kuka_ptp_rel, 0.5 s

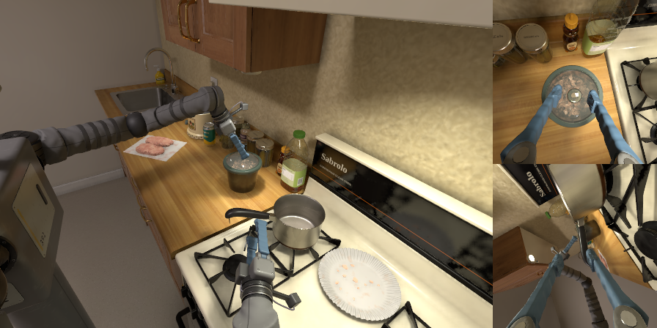R joints 28 55 -22 102 -64 52 -150, 589 -212 175, 45 89 -7, -30 8 -95, 50. L joints 81 29 -57 77 97 -111 -115, 729 195 177, 45 -8 -89, -18 -98 0, 55. Camera 355 -624 704, 36 75 -55, 91 -42 2

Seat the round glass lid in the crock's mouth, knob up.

L: PTP_REL {A1 4.01, A2 7.09, A3 -1.77, A4 13.69, A5 11.13, A6 -7.16, A7 12.07}
